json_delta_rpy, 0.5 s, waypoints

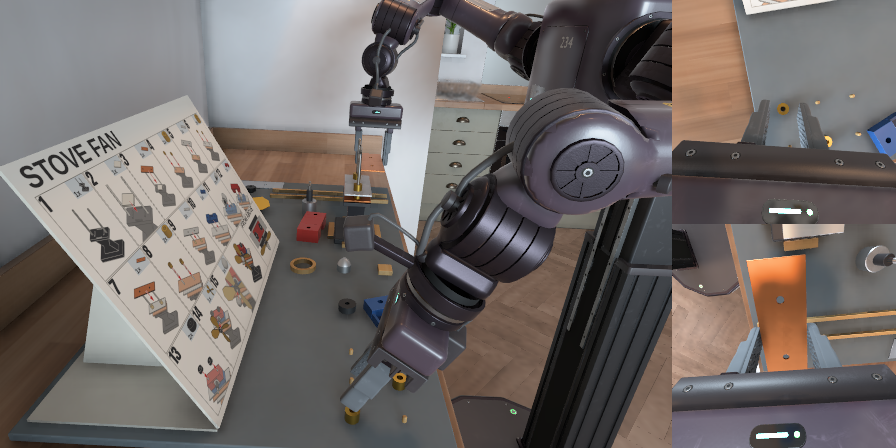R 423 -150 129, 1 0 -100, 100 -2 1, 49. L 465 460 64, 44 -12 -89, -26 -96 0, 30. Base. Camera 499 789 381, -1 -91 -40, -100 -2 5

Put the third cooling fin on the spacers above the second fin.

{"right": {"position": {"x": -25.2, "y": 113.2, "z": 89.1}, "rotation": {"roll": 0.1, "pitch": 0.3, "yaw": 0.1}, "grip": 0.36}, "left": {"position": {"x": 0.3, "y": 0.1, "z": 0.1}, "rotation": {"roll": 0.1, "pitch": 0.0, "yaw": 0.0}}, "base": {"forward": 0.1, "left": 0.0, "turn_left": 0.0}}
